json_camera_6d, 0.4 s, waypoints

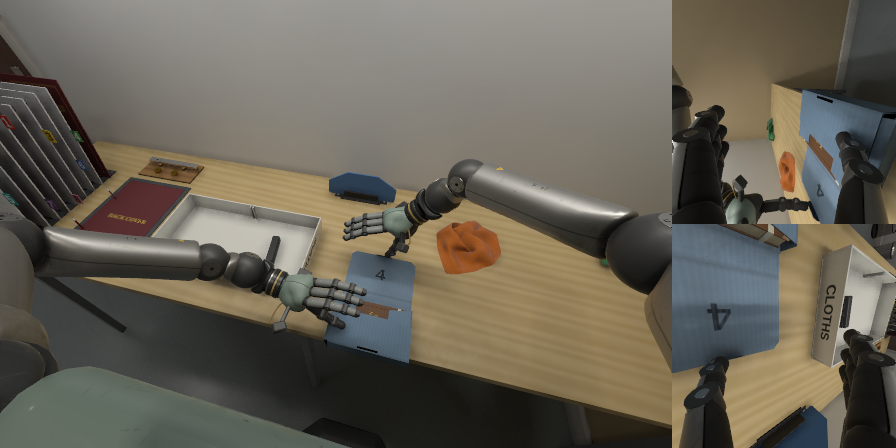R 92 49 770, -61 47 64, -79 -46 -41, 126, tips 0 -75 145, 23 74 147, 0 74 147, -23 74 147. L 21 190 606, 92 39 -3, -22 58 78, 126, tips 0 71 146, 23 -74 147, 0 -74 146, -23 -74 147. Base. Camera 698, 0 -66 -76
{"right": {"position": [0.092, 0.049, 0.770], "rotation": [-0.102, 0.749, -0.655, -0.787, -0.464, -0.407], "gripper": 0.126, "thumb": [0.000, -0.075, 0.145], "index": [0.023, 0.074, 0.147], "middle": [0.000, 0.074, 0.147], "ring": [-0.023, 0.074, 0.147]}, "left": {"position": [0.021, 0.190, 0.606], "rotation": [-0.328, 0.714, -0.619, -0.218, 0.580, 0.785], "gripper": 0.126, "thumb": [0.000, 0.071, 0.146], "index": [0.023, -0.074, 0.147], "middle": [0.000, -0.074, 0.146], "ring": [-0.023, -0.074, 0.147]}, "base": [0.000, 0.000, 0.000]}

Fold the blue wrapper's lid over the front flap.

{"right": {"position": [0.150, 0.043, 0.748], "rotation": [-0.169, 0.745, -0.646, -0.678, -0.563, -0.472], "gripper": 0.126, "thumb": [0.000, -0.076, 0.144], "index": [0.023, 0.074, 0.147], "middle": [0.000, 0.073, 0.147], "ring": [-0.023, 0.074, 0.147]}, "left": {"position": [0.020, 0.196, 0.613], "rotation": [-0.323, 0.716, -0.618, -0.227, 0.576, 0.786], "gripper": 0.126, "thumb": [0.000, 0.097, 0.132], "index": [0.023, -0.074, 0.147], "middle": [0.000, -0.074, 0.147], "ring": [-0.023, -0.074, 0.147]}, "base": [0.000, 0.000, 0.000]}
